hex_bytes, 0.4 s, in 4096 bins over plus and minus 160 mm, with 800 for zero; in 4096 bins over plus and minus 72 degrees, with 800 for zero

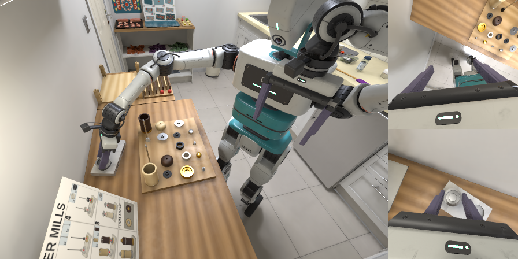R -378 663 447, -40 90 -19, -43 0 90, 56. L 250 338 354, 0 100 0, -73 0 69, 128. Base. Camera 719, 3 71 70, 100 -4 0

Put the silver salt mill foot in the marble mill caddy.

80980F8197FB85B7FEA5A800800800800800800000800800800
